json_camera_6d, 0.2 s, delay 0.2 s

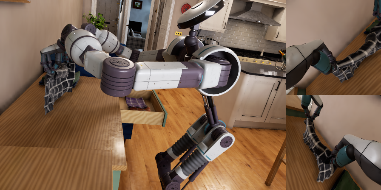R -497 -235 1409, -23 93 29, -75 2 -66, 0, tips 21 48 153, 30 64 155, 3 60 154. L -500 -132 1138, -23 90 36, 95 28 -9, 0, tips 21 -45 152, 30 -60 154, 8 -54 151. Base. Camera 1436, 15 -92 -35
{"right": {"position": [-0.497, -0.235, 1.409], "rotation": [0.621, 0.366, -0.693, -0.749, 0.018, -0.662], "gripper": 0.000, "thumb": [0.021, 0.048, 0.153], "index": [0.030, 0.064, 0.155], "middle": [0.003, 0.060, 0.154]}, "left": {"position": [-0.500, -0.132, 1.138], "rotation": [0.185, -0.324, 0.928, 0.954, 0.285, -0.091], "gripper": 0.000, "thumb": [0.021, -0.045, 0.152], "index": [0.030, -0.060, 0.154], "middle": [0.008, -0.054, 0.151]}, "base": [0.000, 0.000, 0.000]}

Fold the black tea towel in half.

{"right": {"position": [-0.489, -0.260, 1.362], "rotation": [0.613, 0.368, -0.699, -0.749, -0.013, -0.663], "gripper": 0.000, "thumb": [0.026, 0.085, 0.136], "index": [0.029, 0.038, 0.142], "middle": [0.007, 0.050, 0.147]}, "left": {"position": [-0.470, -0.149, 1.081], "rotation": [0.163, -0.332, 0.929, 0.952, 0.299, -0.061], "gripper": 0.000, "thumb": [0.026, -0.078, 0.138], "index": [0.028, -0.037, 0.142], "middle": [0.007, -0.049, 0.148]}, "base": [0.000, 0.000, 0.000]}
